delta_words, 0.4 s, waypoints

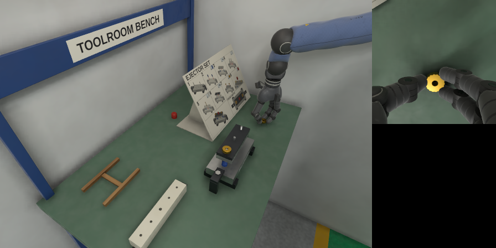R 350 630 811, 1 100 -1, 91 0 42, 16, tips 0 -21 175, 15 17 177, -15 18 178. Base. Camera 655, -1 63 78, 100 1 0

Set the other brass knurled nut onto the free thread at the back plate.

R left 53 up 95 near 66 ccw 27 close 15t500517493i500488495m500486495 B500500500
